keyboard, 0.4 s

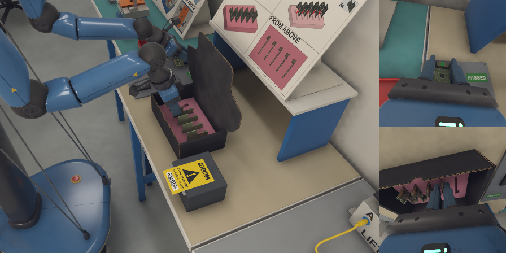R -15 733 773, 28 95 12, -40 0 92, 12. L 28 766 1110, 74 63 23, 29 0 -96, 37. Base. Camera 794, 3 72 69, 100 -4 0

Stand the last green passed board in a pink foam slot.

R> a5 r35 i4 j2 L> a7 r38 s27 k6 q1 l2 x9
